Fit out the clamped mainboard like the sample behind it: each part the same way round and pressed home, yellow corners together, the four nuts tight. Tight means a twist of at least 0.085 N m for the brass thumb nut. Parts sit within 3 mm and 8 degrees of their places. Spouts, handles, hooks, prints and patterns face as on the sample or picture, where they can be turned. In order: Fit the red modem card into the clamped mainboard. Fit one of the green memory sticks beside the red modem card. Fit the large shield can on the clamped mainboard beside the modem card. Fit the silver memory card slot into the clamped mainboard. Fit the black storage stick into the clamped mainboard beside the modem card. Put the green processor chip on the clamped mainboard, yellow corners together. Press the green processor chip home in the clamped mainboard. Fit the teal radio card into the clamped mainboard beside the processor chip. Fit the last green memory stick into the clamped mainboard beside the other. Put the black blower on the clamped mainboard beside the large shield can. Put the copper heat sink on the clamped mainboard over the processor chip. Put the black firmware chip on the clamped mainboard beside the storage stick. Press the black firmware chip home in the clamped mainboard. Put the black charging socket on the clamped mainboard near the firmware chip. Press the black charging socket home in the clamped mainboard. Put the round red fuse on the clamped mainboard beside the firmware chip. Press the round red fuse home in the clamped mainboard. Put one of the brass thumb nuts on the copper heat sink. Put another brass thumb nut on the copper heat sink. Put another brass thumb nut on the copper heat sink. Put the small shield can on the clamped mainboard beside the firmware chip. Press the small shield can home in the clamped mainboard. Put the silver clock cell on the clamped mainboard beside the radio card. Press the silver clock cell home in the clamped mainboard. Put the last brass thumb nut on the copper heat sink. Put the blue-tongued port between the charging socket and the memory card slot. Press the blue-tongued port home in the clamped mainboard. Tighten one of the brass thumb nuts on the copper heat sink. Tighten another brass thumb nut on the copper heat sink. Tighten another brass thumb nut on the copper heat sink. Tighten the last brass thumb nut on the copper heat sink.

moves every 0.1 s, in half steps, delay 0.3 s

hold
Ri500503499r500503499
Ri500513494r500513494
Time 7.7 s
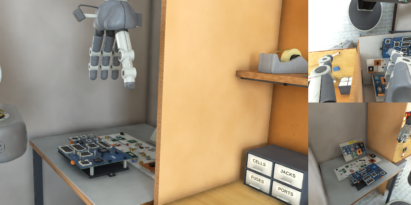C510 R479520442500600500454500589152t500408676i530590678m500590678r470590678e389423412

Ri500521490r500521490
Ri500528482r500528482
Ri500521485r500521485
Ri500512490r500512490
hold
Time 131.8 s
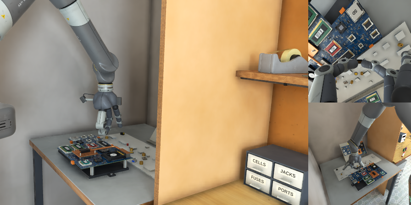C510 R453591556501600499504501600007t500484658i530618662m500514660r470618662e409447508

R473500494497468501500
hold
hold
hold
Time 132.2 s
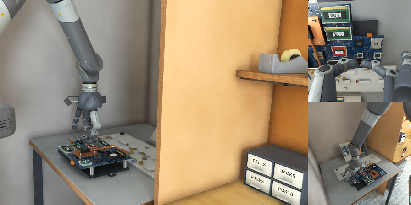C510 R439591553502600498445502583007t500484658i530618662m500514660r470618662e407443503

R501510498
R502520497
R501522498500502500500
R501518498
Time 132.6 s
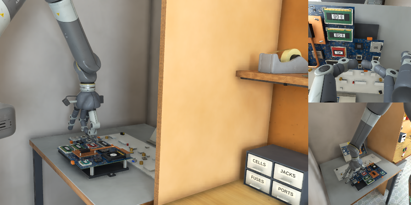C510 R438591553502600498441503581007t500484658i530618662m500514660r470618662e407443503

R500512500
R500508500
R500504500
hold
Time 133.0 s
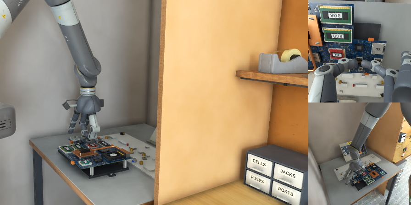C510 R438595552502600498442503581007t500484658i530618662m500514660r470618662e409445505

hold
Rt500501500m500499500
R500502500t500501500m500499500
Rt500498500m500502500
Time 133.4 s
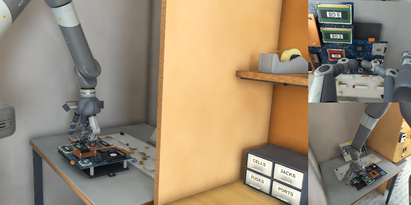C510 R438596552502600498442503581007t500484658i530618662m500514660r470618662e409446506

hold
hold
Rm500502500
Rt500499500
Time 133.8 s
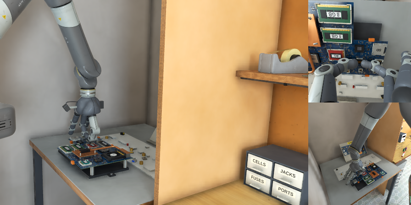C510 R438596552502600498442503581008t500483658i530618662m500514660r470618662e409446506

R500498500t500499500
R500496500m500502501
R500492500i500502498m500501500r500502498
R500490500502496501500i500504496r500504497
R500490500502488501500i500505496r500505496
R500492500501488503500i500505496r500505497
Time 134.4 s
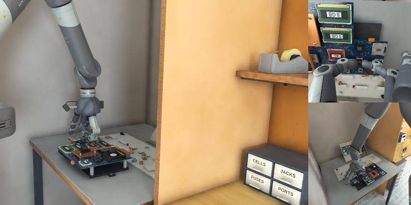C510 R438596552502600498442503581011t500482658i530618662m500516660r470618662e409446505

hold
R502498501500498500500
R500500500
Rr500501499
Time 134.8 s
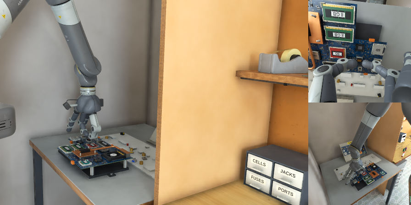C510 R438594552501600499437502578012t500482657i530623658m500517659r470623658e410444503

R500500500500496500500t500505500m500496500
R500498500502490501500
R500498500503486502500
R500498500502488501500t500504500m500496500e502498497
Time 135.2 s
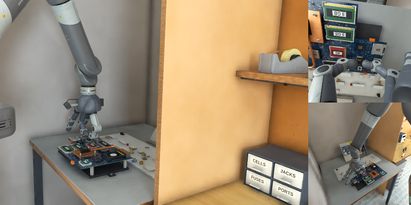C510 R438594553501600499436502577012t500482657i530624657m500517659r470623658e410444503

R500502500500492500500t500503500m500496500
R499504502t500503500m500496500
R500506500t500504500m500496500
R501506498t500500499m500499500r500501499
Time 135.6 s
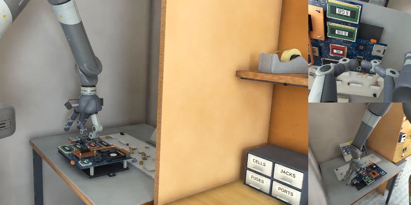C510 R438594552500600500430500571003t500486657i530624657m500513659r470623658e411444502

R500508500i500497502m500499500r500499500
R500512500t500500499i500496503m500498499r500499501
R500514500t500501500i500496504
R501516498i500497503m500499500r500501499
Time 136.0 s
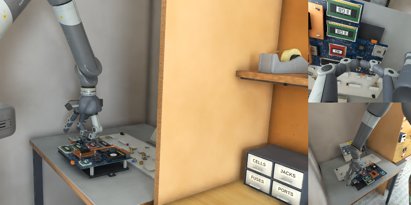C510 R438595553500600500429500570000t500489658i530624657m500510660r470623659e411445503

R501520498
R500526500i500499500
R498526499i500502498r500499501
R498526499r500498502
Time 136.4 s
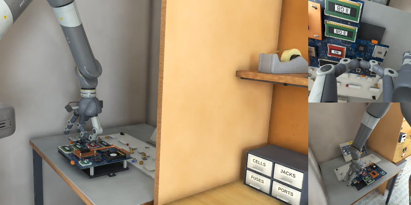C510 R438596553500600500429500570000t500488656i530620661m500509658r470621661e412446504

hold
Rr500500499
hold
R498518499t500500502i500503497m500499502r500502498
